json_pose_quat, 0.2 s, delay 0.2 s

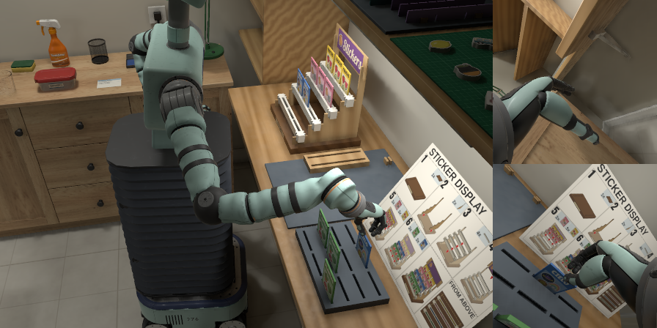R 506 -536 980, 7 1 -100, 99 13 7, 10, tips 12 28 105, 17 51 105, 4 51 105. L 65 375 729, 47 33 -82, -67 -47 -57, 81, tips 13 10 103, 18 -89 104, 3 -90 105. Base. Camera 172 -1349 1844, 4 79 -62, 100 -5 -1
{"right": {"position": [0.506, -0.536, 0.980], "rotation": [0.021, 0.658, 0.753, 0.028], "gripper": 0.010, "thumb": [0.012, 0.028, 0.105], "index": [0.017, 0.051, 0.105], "middle": [0.004, 0.051, 0.105]}, "left": {"position": [0.065, 0.375, 0.729], "rotation": [0.266, -0.847, 0.439, -0.138], "gripper": 0.081, "thumb": [0.013, 0.010, 0.103], "index": [0.018, -0.089, 0.104], "middle": [0.003, -0.090, 0.105]}, "base": [0.000, 0.000, 0.000]}

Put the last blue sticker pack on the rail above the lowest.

{"right": {"position": [0.505, -0.536, 0.969], "gripper": 0.015, "thumb": [0.012, 0.025, 0.105], "index": [0.017, 0.054, 0.105], "middle": [0.004, 0.053, 0.105]}}
